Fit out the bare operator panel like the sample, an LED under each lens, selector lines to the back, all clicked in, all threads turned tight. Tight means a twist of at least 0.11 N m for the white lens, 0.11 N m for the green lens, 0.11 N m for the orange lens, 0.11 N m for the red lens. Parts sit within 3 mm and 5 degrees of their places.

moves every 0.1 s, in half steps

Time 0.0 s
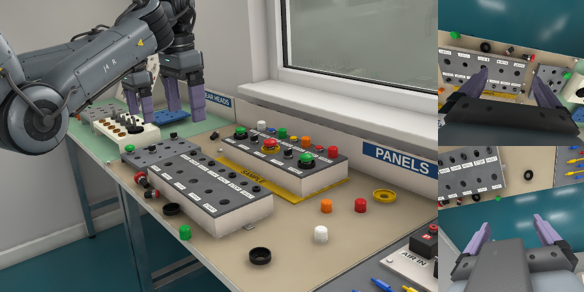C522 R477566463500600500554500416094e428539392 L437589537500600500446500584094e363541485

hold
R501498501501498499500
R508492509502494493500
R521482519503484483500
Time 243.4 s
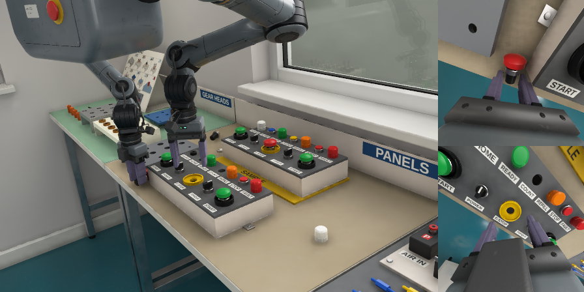C522 R469621521500600499599500486067e533526500 L421648558500600500572500431034e374530596

L500512500
hold
hold
L500500500
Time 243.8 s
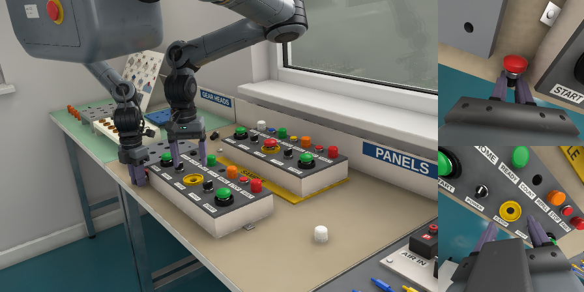C522 R469621522500600499599500487067e533526500 L421650558500600500572500431021e375531596

hold
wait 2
R507476502503502511487 L500476500
R516452502505504523500 L500452500
R525438501506504530500 L503438500
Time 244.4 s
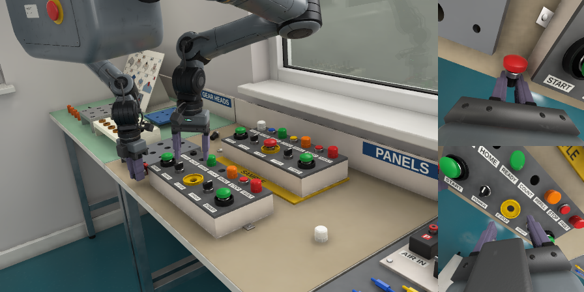C522 R471614522489599502598511485060e540524495 L421643558500600500572500431021e373528597

R531432501506506536500 L503432500
R535432502508506537500 L506430497500504494500
R541432502508506537500 L513428493499510487500
R545436501508506537500 L530432482496518482500
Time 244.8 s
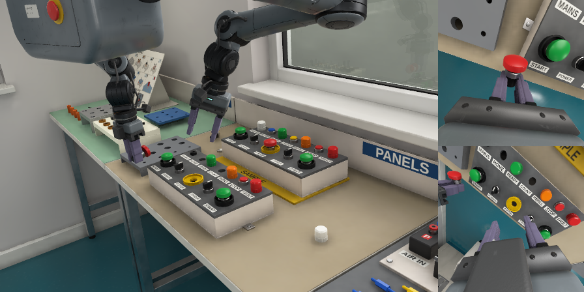C522 R479599522462592508590538482054e558519473 L423627557506600499568495427021e366521598

R547446502508504537500e545476396 L549440470495522474500
R528482503505504528500 L565454460496522470500e487488498
R503514506502502517500 L570464458499522470500e503498503
R491518505 L572470456499522470500
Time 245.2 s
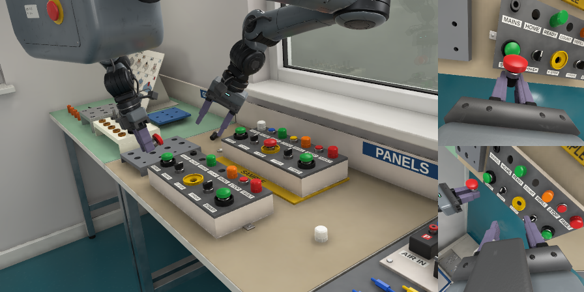C522 R483596523447584512582554482054e564517458 L437617548527596494552481417021e364518598

L575476454499522470500
L576480452501522469500
L577484454504522469500
L576488455504520469500
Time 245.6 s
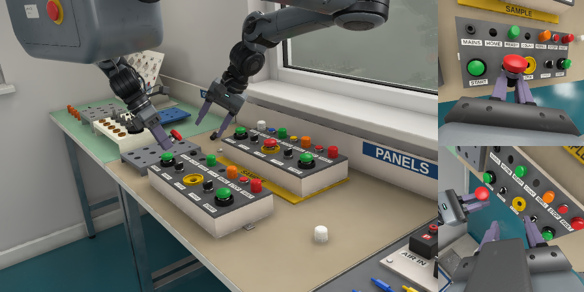C522 R483596523447584512582554482054e563518458 L454613538546588490532473409021e368523597

L576490452505520468500
L577492451506520469500e537546490
L575496454506518469500e543548487
L566498459506514472500e537544484
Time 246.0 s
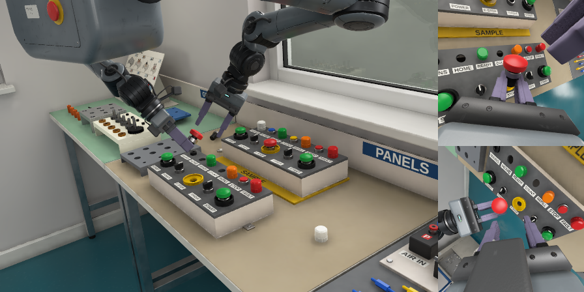C522 R483596523447584512582554482054e563518458 L471612528563576486512472405021e375533595

L552500467510516476500
L527502482532538481500
L509502495551556484500
L501500501540540490500
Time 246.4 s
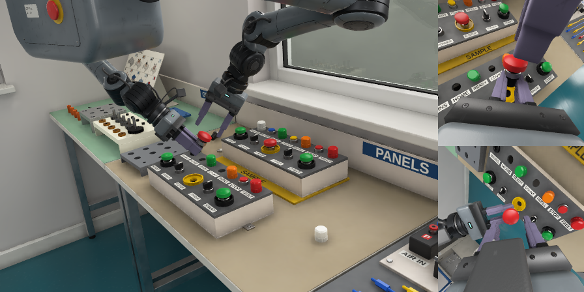C522 R483596523447584512582554482054e563518458 L476612525569571484480497402021e381537594

hold
L499500499
hold
hold
hold
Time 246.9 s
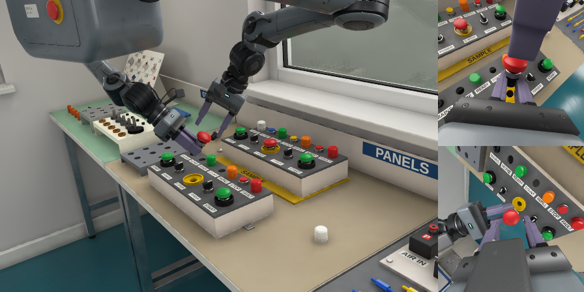C522 R483596523447584512582554482054e563518458 L476612525569571485478500402021e382537594

R496508501
R490516504
R487520504
R489518503
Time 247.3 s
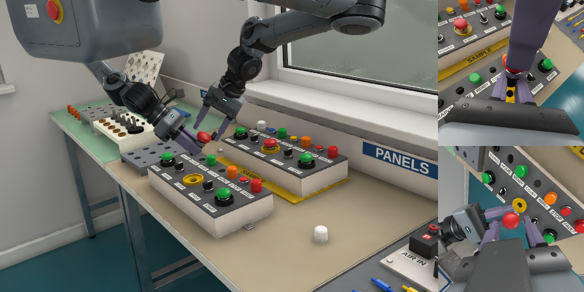C522 R481600524447584512582554481054e562520459 L476612525569571485478500402021e382537594

R491514503
R491512503501502501460
R493510501501502501460
R496508501500500500460
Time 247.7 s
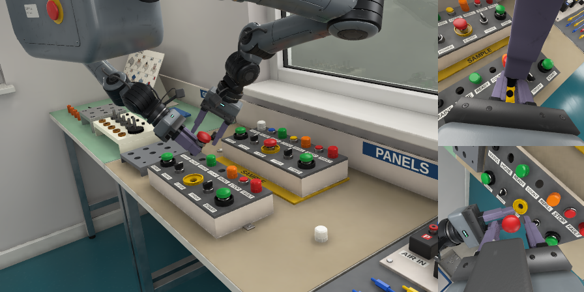C522 R480602524447584513581555481054e561522460 L476612525569571485478500402021e382537594

R499504501
R499502501
hold
R500500500500500500460
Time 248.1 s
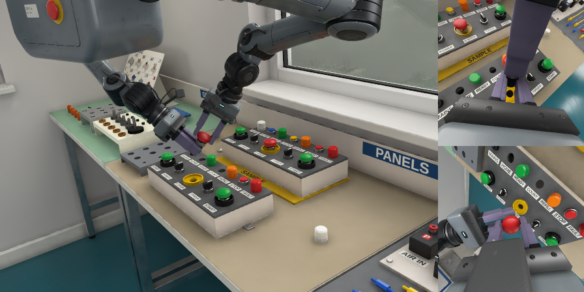C522 R479603524447584513582555481039e561522461 L476612525569571485478500402021e382537594

R500500500500500500490
R500500500500500500490
R500500500500500500490
hold
hold
L500500500500500500514
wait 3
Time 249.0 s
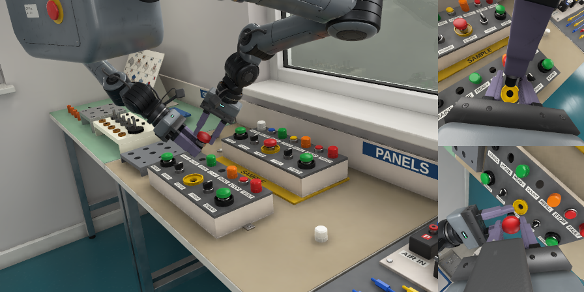C522 R479603524447584513582555481038e561522461 L476612525569571485478500402035e382537594

hold
hold
L491492503
L477478505
R492502500499498493500 L466466513500500503500
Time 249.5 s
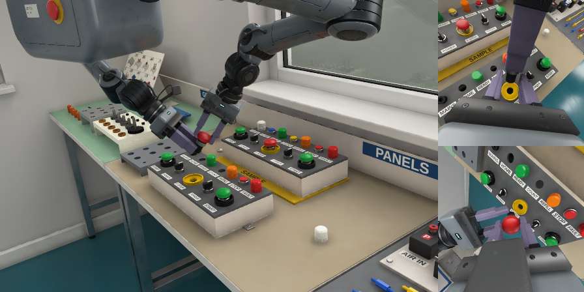C522 R479603524447584512582554481038e561522461 L473609525569571485478500402035e379535594

R479508498499492482500 L460460522503500509500
R472514499501488472500 L468470539504500516500
R472520499499488467500 L485488559505502526500e515436533
R476526498498488469500 L498502576506502533500e547434538
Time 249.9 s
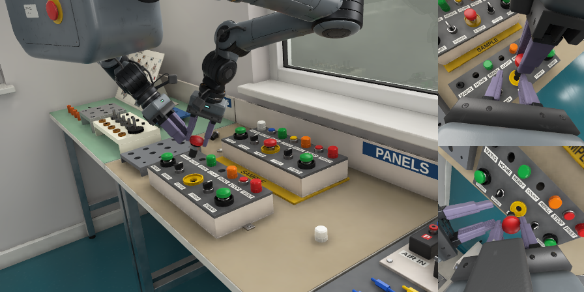C522 R474606525465593512592536487038e556522473 L466605534556582485476499403035e375524599

R478534491492484469500 L512502591509498530500e562442530
R476538492489480469500 L514506589509496530500
R482534498495484469500 L508514584509496533500
R489536497496486470500 L510518579508498534500
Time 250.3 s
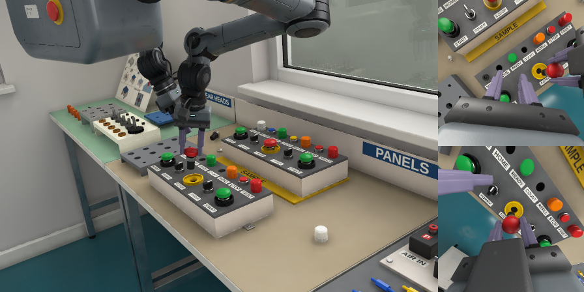C522 R470614524487599503599513498038e544524491 L468607553535593492477500403035e389513605

R493536496495486472500 L511518578508500534500
R496526498495490477500 L508520581509500536500
R499510501 L508522578511500534500
R501502499500498497500 L510522568508498531500
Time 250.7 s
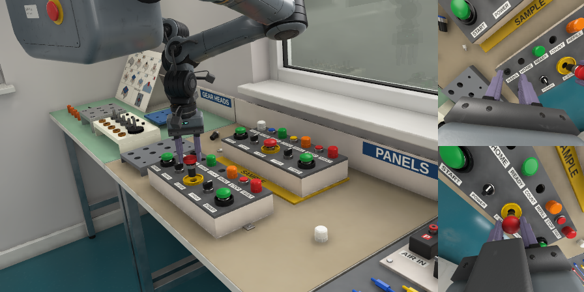C522 R469618524500600500600500504038e534525500 L470611571510599498477500403035e404509605

L506522555505498526500
L502518537505500517500
L500508517
hold
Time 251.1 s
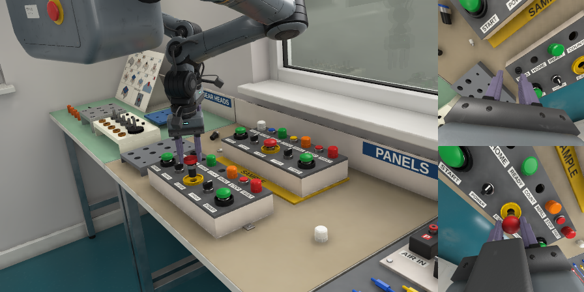C522 R469618523500600500600500504038e534525500 L470614577500600500478500402035e412509604

L500500500500500500500
hold
R500504503
R500514503e496498504 L499500499
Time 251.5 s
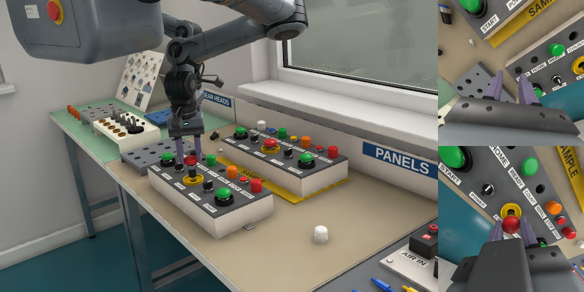C522 R469619524500600500600500504038e534525500 L471614577500600500478500402035e412509604

R500520503e494502503
R500518503
R500518500
R500520500
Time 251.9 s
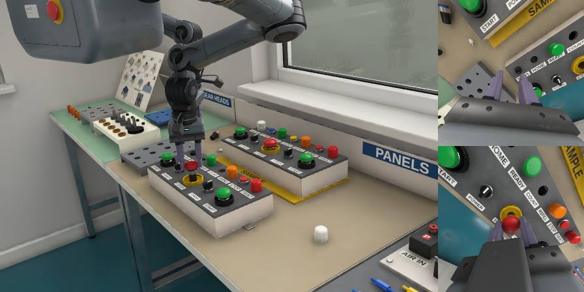C522 R469624524500600500600500504038e533526500 L470614577500600500478500402035e412509604

R500522500
R499520499
R500520500
R500522500
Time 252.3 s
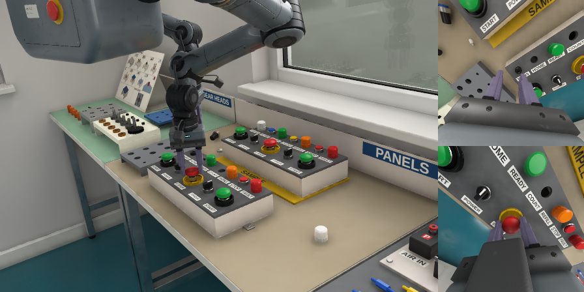C522 R469628524500600500600500504038e532529500 L470614577500600500478500402035e412509604

R500522500
R500526500
R500528500
hold
R500528500
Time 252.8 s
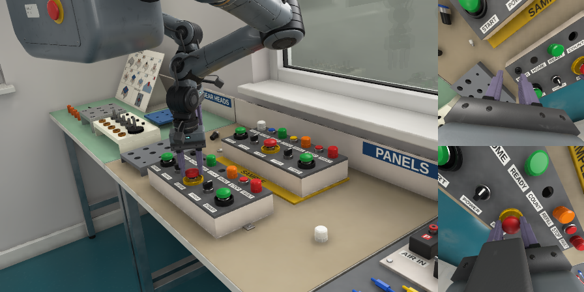C522 R469629524500600500600500505038e531530499 L471614577500600500478500402035e412509604

hold
hold
R500512500
R500498500
R501496501
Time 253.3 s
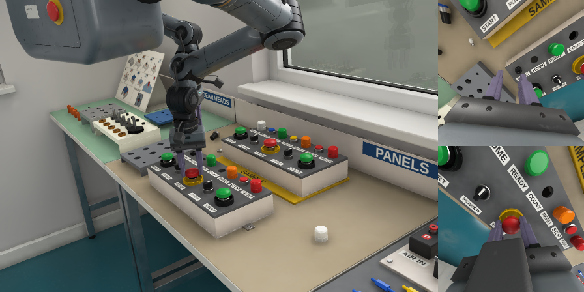C522 R469629524500600500600500505038e531530499 L470614577500600500478500402035e412509604

R501494501
hold
hold
R500496500501502499511
R500500500
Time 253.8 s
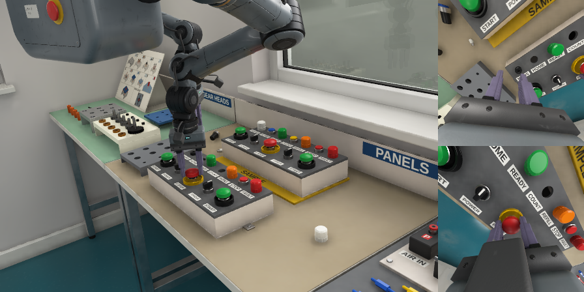C522 R469629524500600500600500504038e531530499 L470614577500600500478500402035e412509604

R500500500500500500500
L500502500
hold
hold
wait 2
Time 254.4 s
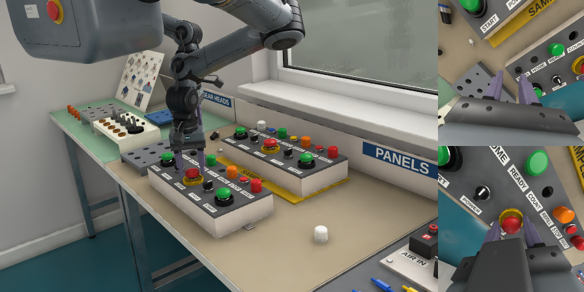C522 R469629524500600500600500504049e531530499 L470614577500600500478500402035e412509604

R500484500
R500468500
R501454501e510470510
R500448500e507456519
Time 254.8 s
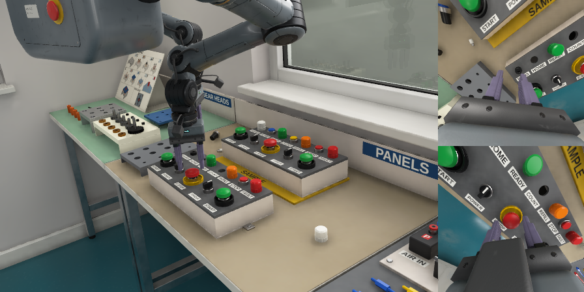C522 R469622524500600500600500504049e533526500 L470614577500600500478500402035e412509604

R500452500e505448523
R500462500e502458517
R499480499
R499494499
